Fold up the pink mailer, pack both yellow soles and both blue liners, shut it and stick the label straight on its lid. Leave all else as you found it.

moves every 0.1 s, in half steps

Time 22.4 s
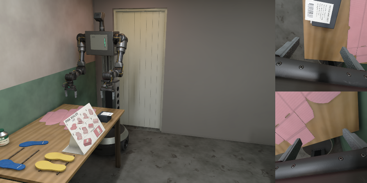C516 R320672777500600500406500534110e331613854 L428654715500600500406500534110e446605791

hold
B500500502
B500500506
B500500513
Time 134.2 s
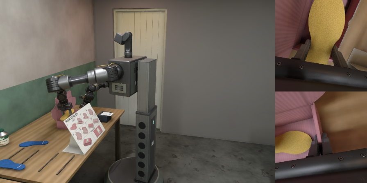C516 R360694715450586512523500597008e431624760 L349676659503596529600500490055e359587586

L515524602502524499500
L512546571500514500500
L507564541e507538555
L504574521501500502500e510542534
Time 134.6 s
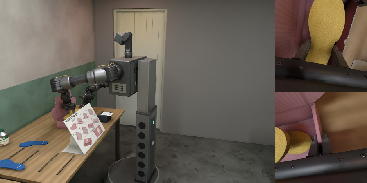C516 R360694715450586512523500597008e431624760 L352684677507596528597499477055e359593603

L502574515
L504564510
L502550503500500500513
L500530500
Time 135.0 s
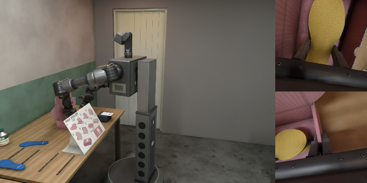C516 R360694715450586512523500597008e431624760 L352697679507595529597500477055e361601607

hold
hold
hold
hold
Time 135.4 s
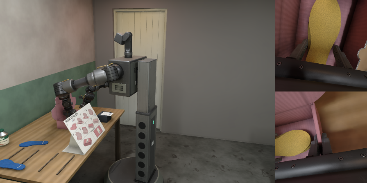C516 R360694715450586512523500597008e431624760 L352699679507595529597500477068e361602608

L500456500
L500414500500500500510
L497388492500498500500
L498398475499496498500e485434458
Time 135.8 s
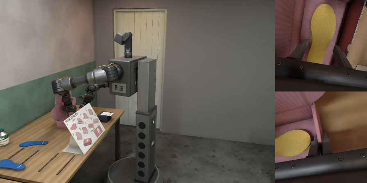C516 R360694715450586512523500597008e431624760 L352686679507595529597500477073e359594604

L494426442499488498500e490444435
L491458411499482498500e500466410
L490486388496480498500
L491496385498480497500
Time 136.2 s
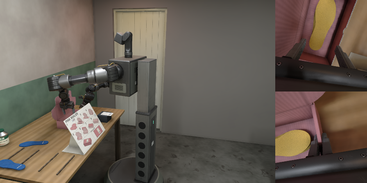C516 R360694715450586512523500597008e431623760 L351676667505596529599500486078e358587588

L489500386498478497500
L489500386498478497500
L488498384496478498500
L490498383496478498500e536484404
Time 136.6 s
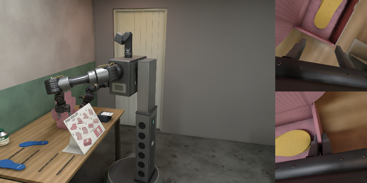C516 R360694715450586512523500597008e431623760 L349675642502596528600497502078e364586569

L489498386499478498500e539482409
L489498386499478498500
L489498386498478497500
L488500392496476498500
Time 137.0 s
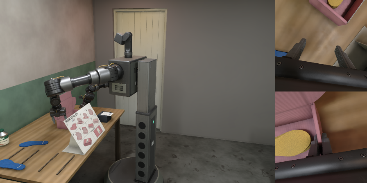C516 R360694715450586512523500597008e431624760 L347675620499596527599496516078e372583551

L480502420496470498500
L475504454495464496500
L469504477495460496500
L469506484495460496500
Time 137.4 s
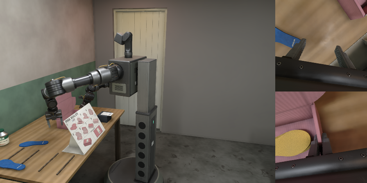C516 R360694715450586512523500597008e431624760 L342676609496597524592495538078e376583546

L469506482495460496500
L470506479495458496500
L468506480496458498500
L469506482496458498500e494500509
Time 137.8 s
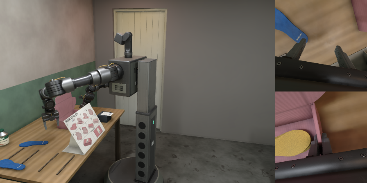C516 R360694715450586512523500597008e431624760 L336677605492598519578494562078e375583547

L469506482495460496500e491498513
L469504482495460496500e491498513
L471506481495460496500e493502512
L471506481496458498500e491504513
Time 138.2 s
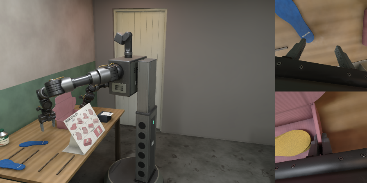C516 R360694715450586512523500597008e431624760 L331678601491598515561494579078e374583549

L471506481496458498500
L470506479495460496500
L470506479495460496500
L471506481495460496500
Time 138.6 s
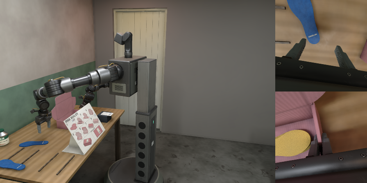C516 R360694715450586512523500597008e431624760 L325679597490599509534495594078e372585553

L471506481495458496500
L471504481496458498500
L471504481496460498500
L471506481496460498500
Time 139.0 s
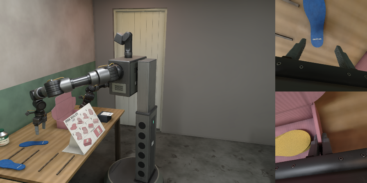C516 R360694715450586512523500597008e431624760 L320680594490599504510497599078e370586556

L471506481495460496500
L474506481495460496500
L483502487498474497500
hold
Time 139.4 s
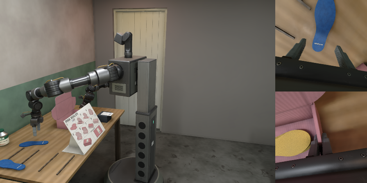C516 R360694715450586512523500597008e431624760 L315681590493600499482500598078e367588562

hold
hold
L488528500
L478556500
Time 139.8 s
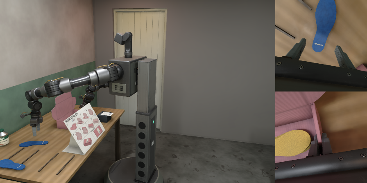C516 R360694715450586512523500597008e431624760 L314682589493600499482500598078e367588563

L476576499
L476572499e491538553
L483562499
L490548499
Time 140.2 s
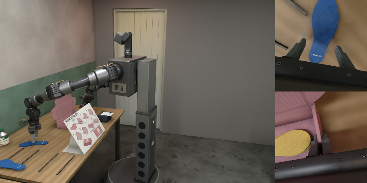C516 R360694715450586512523500597008e431623760 L310695589494600499482500598078e364596573

L497542499
L500536500
L500522500
L500510500
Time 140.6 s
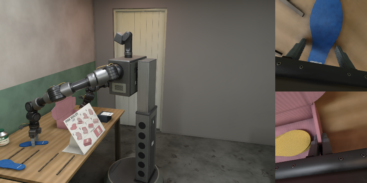C516 R360694715450586512523500597008e431623760 L309703589493600499482500598078e365601577

L498502501498502501461
hold
hold
L500504500
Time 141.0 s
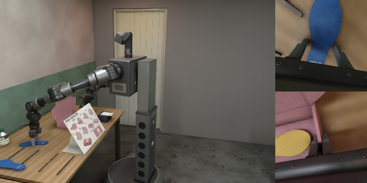C516 R360694715450586512523500597008e431623760 L309703590493600499483500599064e365601578

hold
hold
L501500494
L500482496500500500500
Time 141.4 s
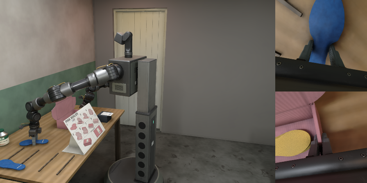C516 R360694715450586512523500597008e431623760 L309703589493600499483500599042e365601577

L501460497
L498442501
L503442501
L501462502
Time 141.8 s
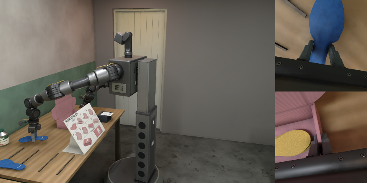C516 R360694715450586512523500597008e431623760 L309695589492600499483500599041e365595572

L500484500
hold
hold
hold
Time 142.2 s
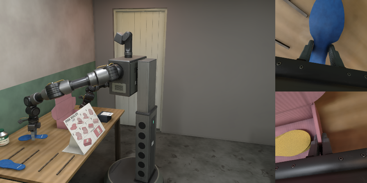C516 R360694715450586512523500597008e431623760 L309692589493600499483500598041e365594571

L513490509500514500500
L525480517500530500500
L535476521500542500500
L537480521500544500500e507474467
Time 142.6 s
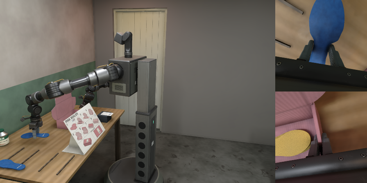C516 R360694715450586512523500597008e431623760 L313689591492600500499500600041e366592566

L537484521500544500500
L536484522500544500500
L536484522500544500500
L538484523499544498500
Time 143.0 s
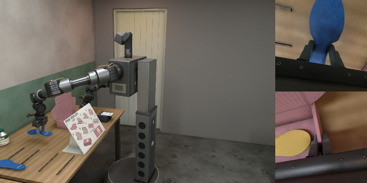C516 R360694715450586512523500597008e431624760 L319686595492600502524500597041e367588561

L538484523499544498500
L537484521500544500500
L537486521502544499500
L538486523502544499500
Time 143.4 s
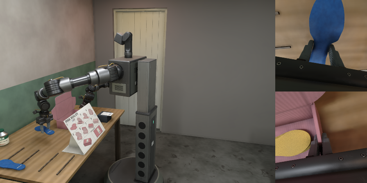C516 R360694715450586512523500597008e431624760 L326683599493600503551501586041e369585558

L538484526499544498500
L536484527500544500500e497482499
L535484530500544500500e497486502
L535486530500544500500e498490501
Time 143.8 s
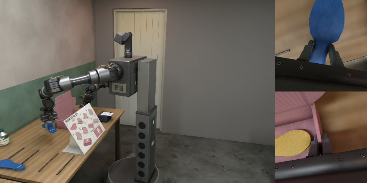C516 R360694715450586512523500597008e431624760 L334680605495600505577500564041e369583557

L535486537500544500500e494490509
L536488541500544500500e491494515
L536488548499544498500e488494522
L534488557499544498500e484498531
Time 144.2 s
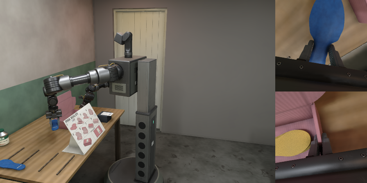C516 R360694715450586512523500597008e431624760 L341677613497600506592501539041e367581559

L531490571500542500500e476494548
L529494586502542499500
L523498604500538500500
L517500617500534500500
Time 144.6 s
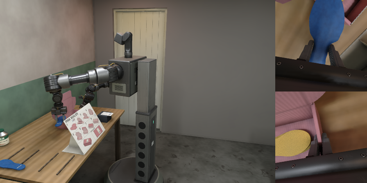C516 R360694715450586512523500597008e431624760 L347676628499600507599500512041e362581571

L513502622500528500500
L512504623500526500500
L512504623500524500500
L513506625500526500500e490506622
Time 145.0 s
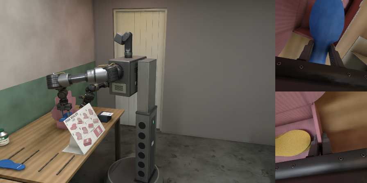C516 R360694715450586512523500597008e431624760 L349677652500600507600500493041e357583592

L512506623500524500500e497500625
L511510618500524500500
L509532592502518499500
L507556560
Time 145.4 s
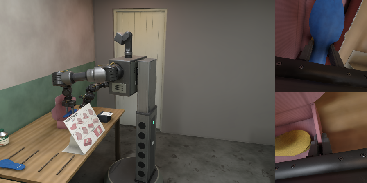C516 R360694715450586512523500597008e431623760 L351679674502600507598500478041e358585615

L504574533
L505574523
L501566513
L502552506499500503524
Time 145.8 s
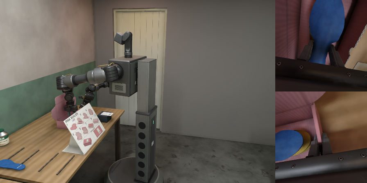C516 R360694715450586512523500597008e431623760 L352693679502600507597499477041e361594622

L500530500
L500512500
hold
hold
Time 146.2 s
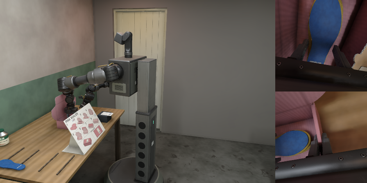C516 R360694715450586512523500597008e431623760 L352697679501600507597500477065e362597623

hold
hold
hold
L500458500
L499418498500500500514
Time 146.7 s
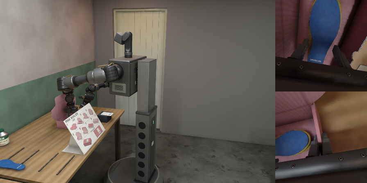C516 R360694715450586512523500597008e431623760 L352693680501600507597501477065e361596623

L497394488502498499500e477428467
L498404468503492501500
L493434436504484502500
L487468409507478503500
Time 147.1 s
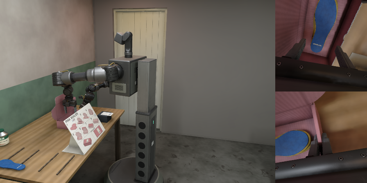C516 R360694715450586512523500597008e431623760 L351677672499600509599502484079e357584612

L485492391507474503500
L486498388508472502500
L487498390507472503500e513498378
L485498391507472503500e519492381
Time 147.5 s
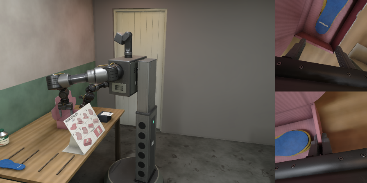C516 R360694715450586512523500597008e431623760 L348676650495599513600505502079e358584588

L485498391508474505500
L485498391508474505500
L485498391508474505500
L484498389507472503500
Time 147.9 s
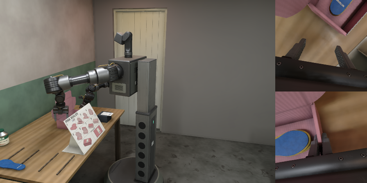C516 R360694715450586512523500597008e431624760 L346675629489598517598507520079e365583565

L485500391507472503500
L482498390508472505500
L478502391508472505500e560486408
L469504392508470505500
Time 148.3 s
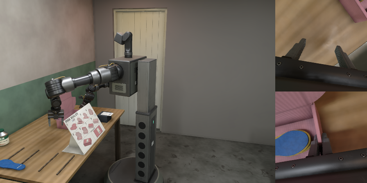C516 R360694715450586512523500597008e431624760 L342675608483597519592508539079e376582546

L465506392508470505500
L463508393508470505500
L465508392508472505500
L463506393508470505500
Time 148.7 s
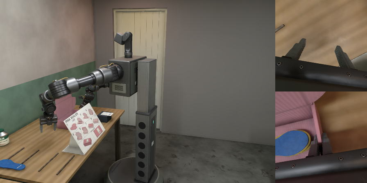C516 R360694715450586512523500597008e431624760 L335677587477595520582508556079e386581534

L464506395509470506500
L463506393509470506500
L465508392508470505500
L465508392508470505500
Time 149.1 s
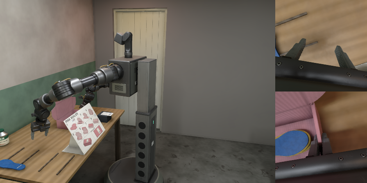C516 R360694715450586512523500597008e431624760 L329678569470593520571507570079e395580527

L463506393508470505500
L465506392508470505500
L465506392508470505500
L464506390508470505500
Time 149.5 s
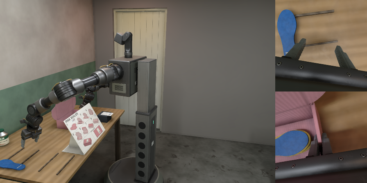C516 R360694715450586512523500597008e431624760 L321679546463591519553504585079e398580525

L464506390506470506500e497504502
L464506390507470507500e490506506
L463506393507470507500
L467506400508472505500
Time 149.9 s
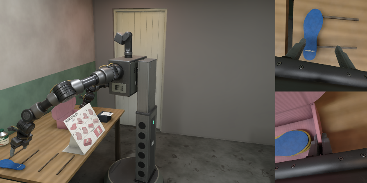C516 R360694715450586512523500597008e431624760 L314681525456589515535501594079e397582526

L478504431504482502500
L491502470501492502500
hold
hold
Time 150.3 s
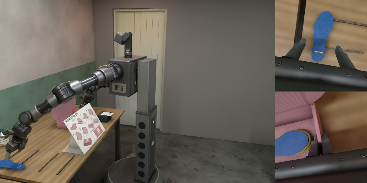C516 R360694715450586512523500597008e431624760 L313681519455588514530500595079e395584528

hold
L480532506501502502500
L461564510
L459584514501504502500
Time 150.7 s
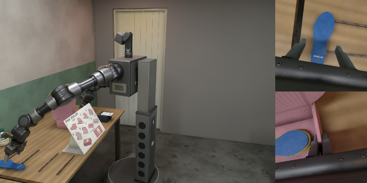C516 R360694715450586512523500597008e431624760 L308688520454588515531500595079e391590532

L469578510499502503500
L484564505499502503500
L495554503
L498532501
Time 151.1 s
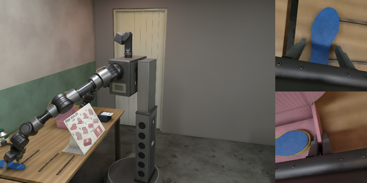C516 R360694715450586512523500597008e431624760 L305699521454587516532500595079e385606544

hold
L499502498
L500500500500500500461
hold
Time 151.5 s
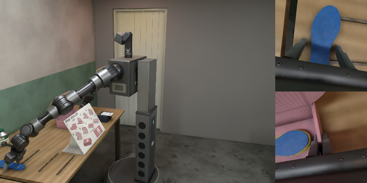C516 R360694715450586512523500597008e431624760 L305701521453587516532500595079e385610547

hold
hold
hold
hold
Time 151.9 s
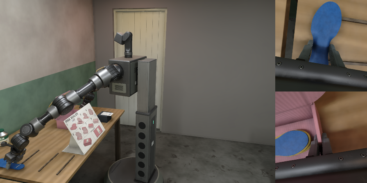C516 R360694715450586512523500597008e431624760 L305701521453587516532500595043e385610547

L501498502
L500478500
L500456500
L500442500
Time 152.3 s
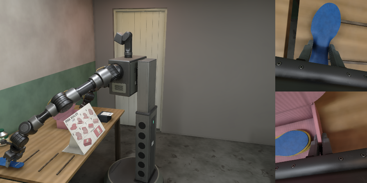C516 R360694715450586512523500597008e431624760 L305698521453587516532500595042e385604543

L501444502
L501462502
L501484502500500500500
L500498500
